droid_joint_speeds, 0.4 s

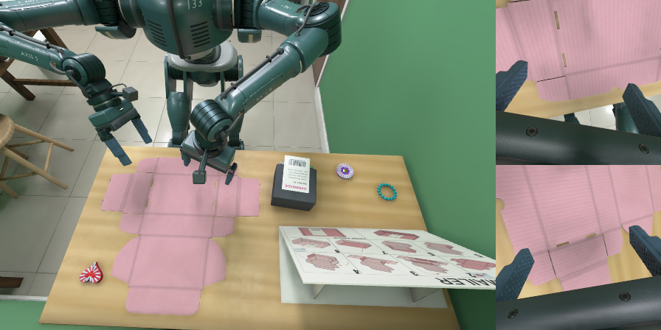R joints 108 44 -104 120 75 -56 -9, 477 -78 156, 47 34 -81, 87 -5 49, 110. L joints 112 28 -115 84 117 -71 27, 524 113 133, 0 -17 -98, -35 -92 16, 110. Torso joints 266. Base. Camera 793 223 670, -48 -1 -88, -3 100 1

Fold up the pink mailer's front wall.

[-0.02, -0.12, 0.01, -0.02, 0.56, -0.48, 0.59, 0.00, 0.00, 0.00, 0.00, 0.00, 0.00, 0.00, 0.00, 0.00, 0.000, 0.000, 0.000, 0.000]
